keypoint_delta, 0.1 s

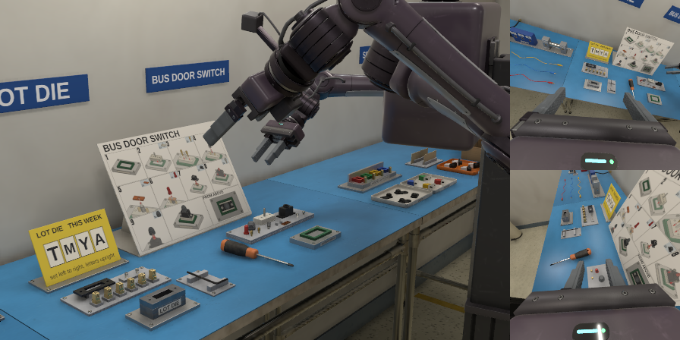R 21 403 1606, -57 59 -58, -70 3 72, 40. L -28 182 941, -55 64 53, 59 -16 79, 110. Base. Camera 1510, 0 26 97, 100 0 0

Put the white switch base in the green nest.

R492545513508507503506506501 L500500500 B500500500
